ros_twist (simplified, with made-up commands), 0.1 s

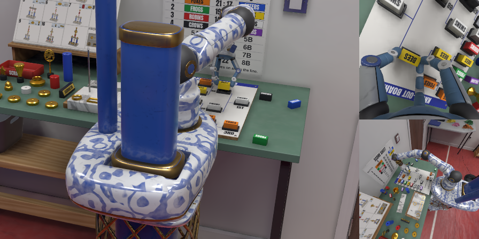R 568 -30 52, -46 -1 -89, -1 100 0, 30, tips 0 -49 147, 8 7 146, -8 7 146. Base. Camera -1262 -358 764, 88 23 -43, 27 -96 4

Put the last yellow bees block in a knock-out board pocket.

twist: {linear: {x: -0.011, y: -0.009, z: -0.003}, angular: {x: -0.07, y: 0.10, z: 0.00}}
gripper: {position: 0.015}
thumb: {thumb_x: 0.000, thumb_y: 0.000, thumb_z: 0.000}
index: {index_x: 0.000, index_y: 0.000, index_z: 0.000}
middle: {middle_x: 0.000, middle_y: 0.000, middle_z: 0.000}
cmd_vel: {linear: {x: 0.000, y: 0.000}, angular: {z: 0.00}}
